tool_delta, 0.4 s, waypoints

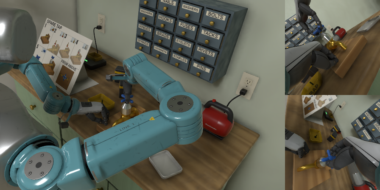R -2 534 787, 0 100 0, -5 0 100, 20, tips 15 29 124, 23 63 125, 6 66 125. L -92 663 779, 45 87 18, -82 49 -31, 0, tips 15 -49 121, 24 -51 126, 6 -51 125. Base. Camera 713, 6 55 84, 99 -11 0

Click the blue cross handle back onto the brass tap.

R499501498501500501499t500500500i500501500m500500500 L499505506499500499500t501491496i497508497m499509496 B500500500
